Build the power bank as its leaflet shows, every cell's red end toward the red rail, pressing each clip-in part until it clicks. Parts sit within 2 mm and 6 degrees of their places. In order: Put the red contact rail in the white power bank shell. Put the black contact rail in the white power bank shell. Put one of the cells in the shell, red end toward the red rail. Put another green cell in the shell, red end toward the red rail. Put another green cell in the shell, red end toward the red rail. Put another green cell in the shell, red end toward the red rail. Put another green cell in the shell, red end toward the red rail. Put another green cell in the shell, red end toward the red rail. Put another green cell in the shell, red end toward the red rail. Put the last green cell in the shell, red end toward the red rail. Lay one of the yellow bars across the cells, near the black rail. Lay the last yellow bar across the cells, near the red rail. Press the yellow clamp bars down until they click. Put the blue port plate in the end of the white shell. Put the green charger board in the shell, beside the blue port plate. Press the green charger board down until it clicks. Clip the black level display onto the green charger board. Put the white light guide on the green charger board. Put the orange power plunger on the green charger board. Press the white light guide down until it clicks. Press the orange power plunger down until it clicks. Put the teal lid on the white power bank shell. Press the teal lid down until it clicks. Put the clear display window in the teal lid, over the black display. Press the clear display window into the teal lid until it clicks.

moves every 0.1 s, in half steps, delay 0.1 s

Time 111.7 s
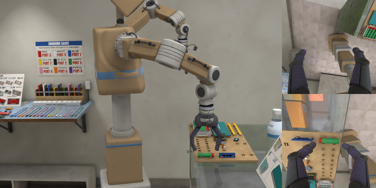C512 R563628587500600500400500507072t500456646i500544647e525528562 L560574762500600500516500401126t500575646i500426647e517484792

R497522501
R497512501
R496502503
hold
hold
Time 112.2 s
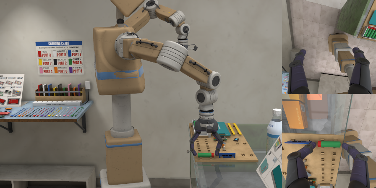C512 R563633587500600500400500508072t500456646i500544647e527530563 L561574762500600500516500401126t500575646i500426647e517484792

Rt500505500i500495500
hold
Rt500505500i500495500
Rt500505500i500495500
Rt500500499i500499500
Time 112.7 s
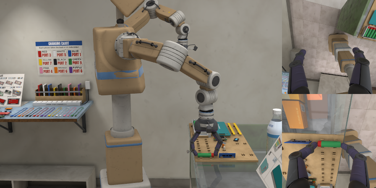C512 R563633587500600500400500508063t500460646i500540647e527530563 L561574762500600500516500401126t500575646i500426647e517484792

Rt500503499i500494499
Rt500507499i500488499
Rt500511499i500484498
hold
Rt500512499i500484498
hold
R497490501
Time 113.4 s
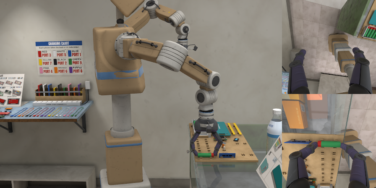C512 R563633587500600500400500508060t500462646i500538647e527530563 L561574762500600500516500401126t500575646i500426647e517484792

R498480504
R498464513
R499454524e509480504
R501458549e525480517 Le504500495
R504468573e543486530
